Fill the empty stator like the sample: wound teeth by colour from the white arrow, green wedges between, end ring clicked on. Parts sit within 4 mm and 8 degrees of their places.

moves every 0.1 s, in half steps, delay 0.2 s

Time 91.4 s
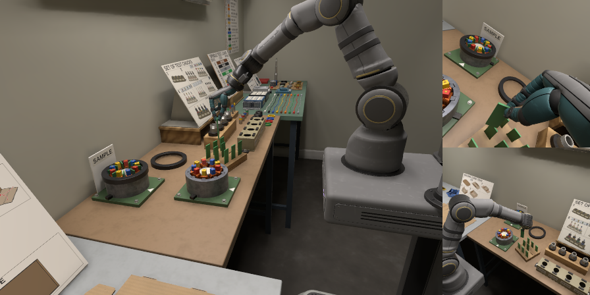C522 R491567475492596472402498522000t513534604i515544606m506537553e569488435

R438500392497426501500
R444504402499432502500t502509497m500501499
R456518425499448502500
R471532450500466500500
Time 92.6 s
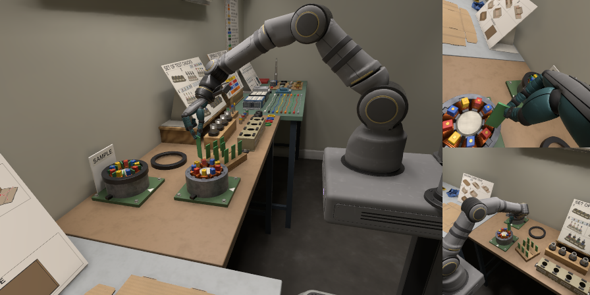C522 R476572448510595472408498460000t513534605i515544606m506538552e555498437

R502544501
R500544500
R499544502
R499550502
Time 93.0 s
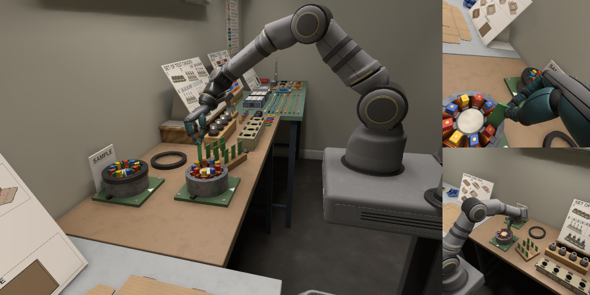C522 R476578448506595470407495465000t513534605i515544606m506538552e555498438

R498554503
R499556502
R499550502
R500540500
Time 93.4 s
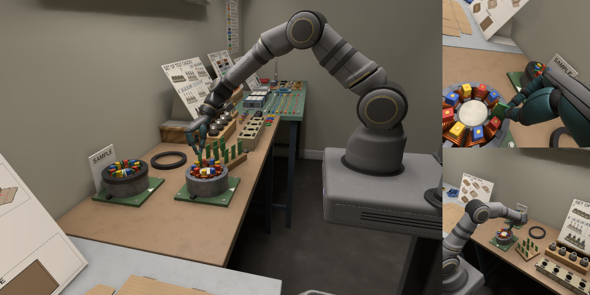C522 R476586449506595470407495465000t513534605i515544606m506538552e553501440

R502524501
hold
Rt503508498
hold
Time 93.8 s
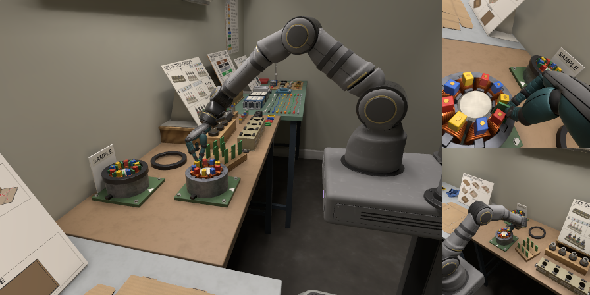C522 R476592449506595470407495465000t513535604i515545606m506538552e551504442

hold
R499500502t502504499i500495499
R498500503t500500499i500499500
R497498505t500499500i500501500
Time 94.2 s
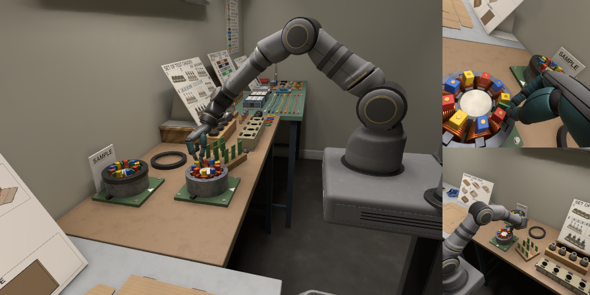C522 R476593449506595470407495465000t513535605i515545606m506538552e551504442

R495496509t500498500i500501500
R496492511t500498500i500502500
R496486511t500498500i500504500
R498468511500504500500t500492499i499512499m500499504
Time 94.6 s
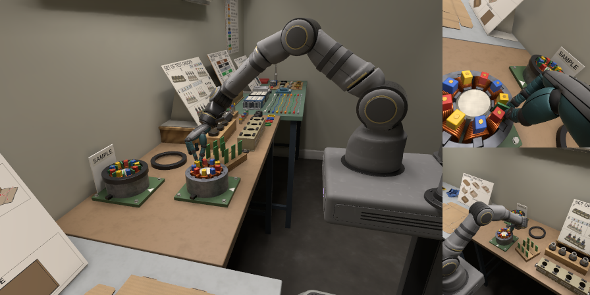C522 R475592450506595470407495465000t513532605i515545606m506538552e550505442

R502450513503508502500t500489499i498518498m500498506
R511442525511524504500t500492500i498511498m500498506
R520446542521540508500i499505499m500500505
R526464557528556507500i499499500m500501504
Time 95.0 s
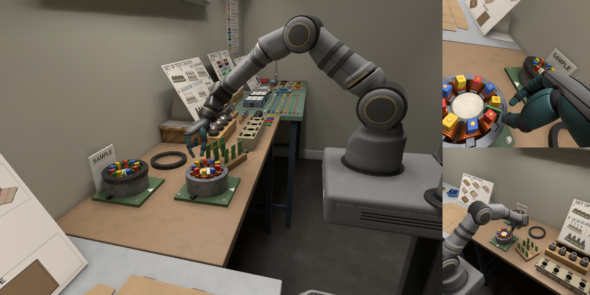C522 R475587452505596471406495467010t513524604i514556605m506536557e551503441

R529480566534564506500i500498501
R530494571536568502500
R531498574538568499500
R534500580538568495500m499500501
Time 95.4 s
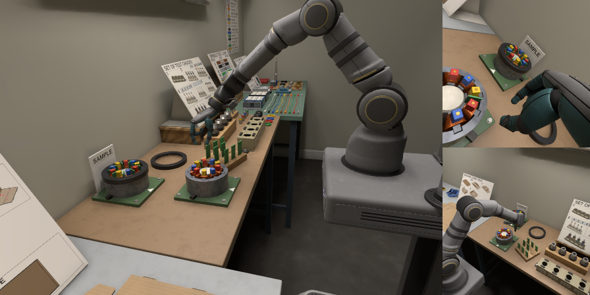C522 R479581461495599487400494497013t512521605i513558605m506537561e560494436

R535502590537570492500
R539502607535568488500m500500501
R541502619533566487500
R541504624530558488500
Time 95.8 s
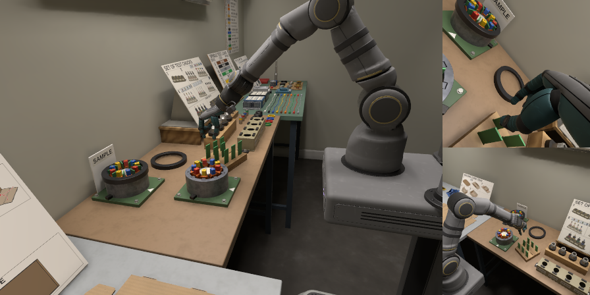C522 R485582476497600509407494535013t513521605i513557606m505537562e563489429

R535508614528550488500
R525524584519534491500
R516540551511520493500
R507536523
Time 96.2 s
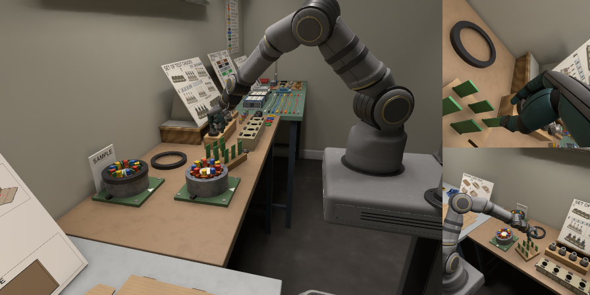C522 R493584497511596525424492564013t513521605i513557606m506537563e548499416

R504522509
R501508503
hold
hold
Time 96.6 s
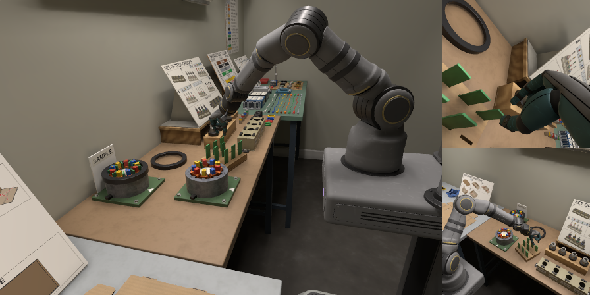C522 R494588500513596526426492567013t513521605i513557606m506537563e545502417

hold
R499512502503500499500t500506500i500494500
R497524501
R497534501i500493500
R497532501t500505500i501493500
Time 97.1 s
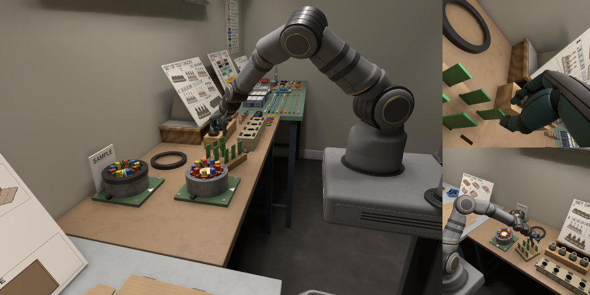C522 R494589500513595527426492567011t513522605i513556606m506537563e544503417

Rt500505500i501493500
Rt500505500i501493499
R500502500t500506500i501494499
Rt500506500
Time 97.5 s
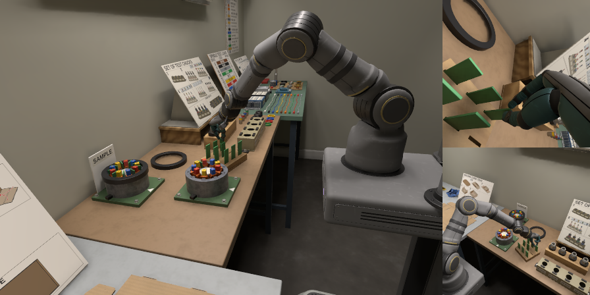C522 R493594500514595528426491567000t513530605i514547606m506537563e543505419

Rt500504499i500496499
Rt501507497i501491497m500500497
Rt501507496i501490496
Rt501510496i502489496
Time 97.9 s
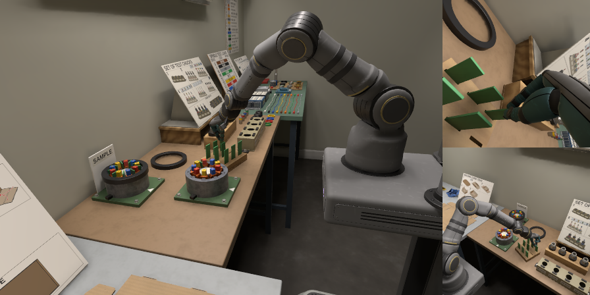C522 R493594500513595528426491567000t512533605i514545606m506537563e543505419

R501494503m500500497
R501486503
R500466500m500500497
R500444500e504492465
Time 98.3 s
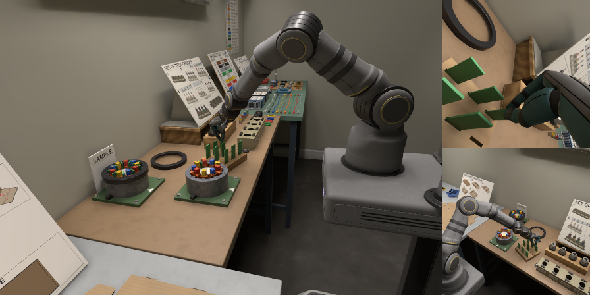C522 R493594500514595528426491567000t512532604i514543605m506537559e543505419

R500418500m500500497e509488454
R496398500e512486452
R479388497
R456392495500498500500t502510497m500500498
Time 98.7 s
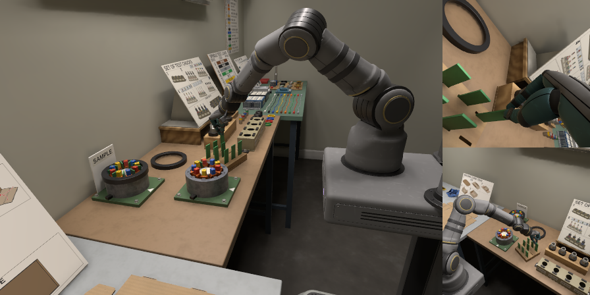C522 R493586500514595528426491567000t512532604i514543605m506537556e544503415

R414420489500496500500
R376454485501494498500
R348482478500494500500
R341496471500494500500
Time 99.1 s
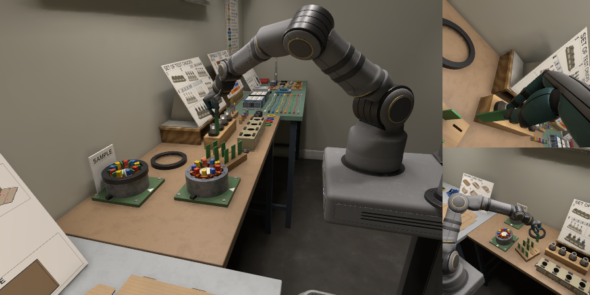C522 R487569499513595528425491566000t512532605i514543605m506537554e544504409

R350502447501500503500
R371504419502508501500
R422506384502522501500
R474504359500534500500e496542421
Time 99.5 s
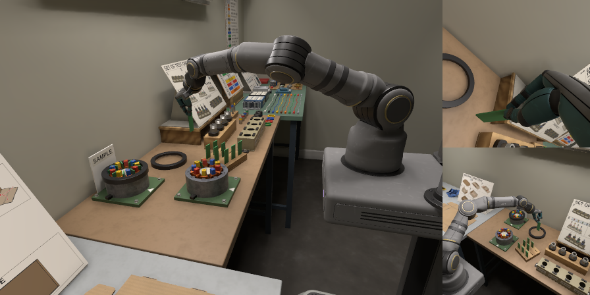C522 R459566493513595528424491564000t512532605i514543605m506537553e533522414

R523500347499542502500
R551498347501546503500
R568498350501546503500
R573498353500546500500
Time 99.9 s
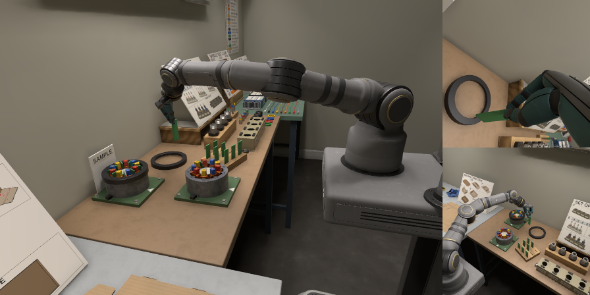C522 R454567470518595525437491577000t512532605i514543605m506537553e533527398

R573498360498546499500
R567502370499542497500
R552518400499534497500
R536532435501522498500e521524461
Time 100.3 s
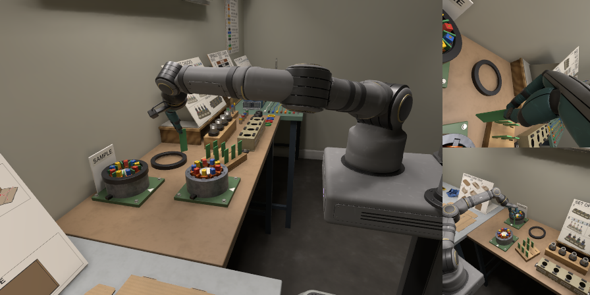C522 R465567445523595520459490591000t512532605i514543605m506537553e541528381

R518532469498512499500e509522480
R509518489
hold
hold
